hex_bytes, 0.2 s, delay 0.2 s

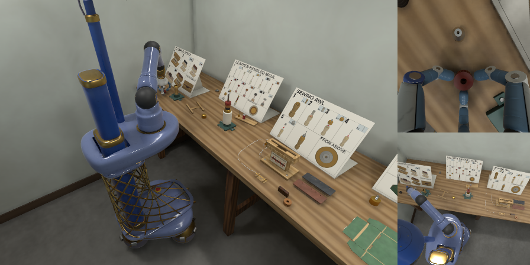R -297 853 1692, -1 96 26, 87 14 -47, 41, tips 0 -28 132, 25 14 133, -24 14 132. Base. Camera 1659, -1 60 80, 100 3 0

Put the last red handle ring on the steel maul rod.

800800800800800800CD98007FF8007E17ED7FD82B7EB803800800800
